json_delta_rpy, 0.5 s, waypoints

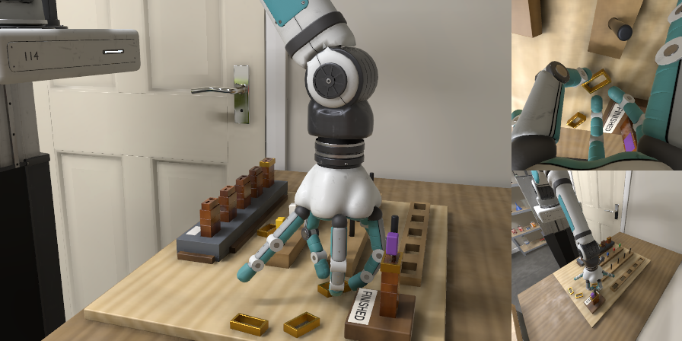R 651 -25 38, 0 0 -100, 84 -54 0, 33, tips 0 -24 147, 111 -36 131, 15 20 146, -14 20 147, -113 -37 129. Base. Camera 853 -639 343, -44 86 -25, 89 46 -1

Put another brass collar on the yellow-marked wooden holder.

{"arm": {"position": {"x": 1.0, "y": 0.7, "z": -8.1}, "rotation": {"roll": 0.0, "pitch": -0.1, "yaw": -0.2}, "grip": 0.05, "thumb": {"thumb_x": 0.0, "thumb_y": 9.2, "thumb_z": 0.1}, "index": {"index_x": 1.7, "index_y": -0.4, "index_z": -1.7}, "middle": {"middle_x": -5.2, "middle_y": -7.4, "middle_z": 0.1}, "ring": {"ring_x": 6.8, "ring_y": -8.7, "ring_z": -0.6}, "little": {"little_x": -0.2, "little_y": 0.6, "little_z": -0.1}}}
